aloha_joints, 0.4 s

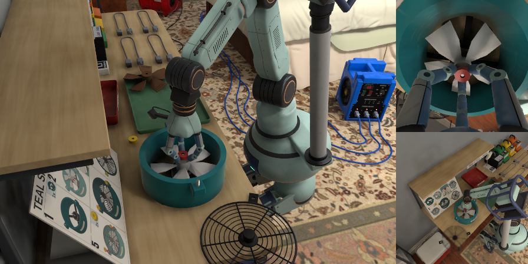R joints -36 2 105 -10 61 -165, 358 233 88, 4 1 -100, -90 -43 -4, 26, tips 0 -20 147, 19 11 146, -18 11 147. Torso joints 86. Base. Camera 529 974 772, -22 -75 -62, -96 27 1
[-0.630, 0.027, 1.836, -0.167, 1.063, -2.888, 0.18, 0.000, -0.020, 0.147, 0.019, 0.011, 0.146, -0.018, 0.011, 0.147, 0.086, 0.000, 0.000, 0.000]

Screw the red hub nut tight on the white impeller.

[-0.634, 0.029, 1.834, -0.175, 1.068, -2.671, 0.06, 0.000, -0.003, 0.139, 0.001, 0.001, 0.137, 0.002, 0.000, 0.136, 0.086, 0.000, 0.000, 0.000]
